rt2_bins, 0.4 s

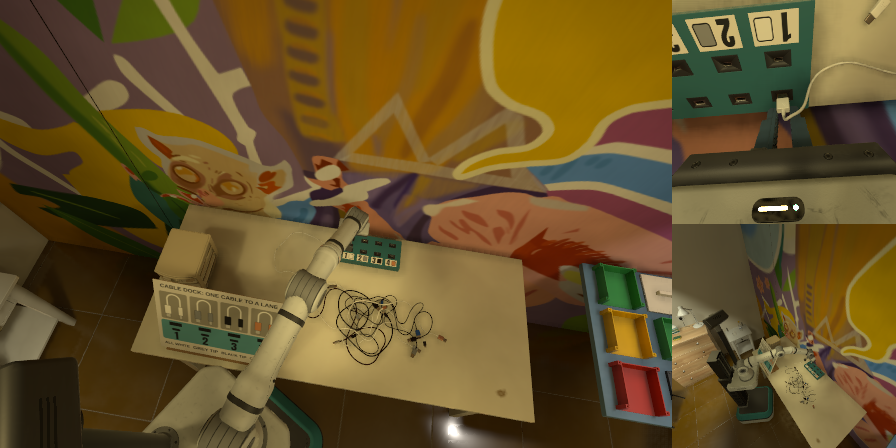R 835 175 809, 23 14 -96, -50 87 1, 14. Base. Camera 173 -166 2194, 41 26 -87, 62 -78 6

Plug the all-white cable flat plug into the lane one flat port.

0 128 128 125 128 128 128 254 128 128 128
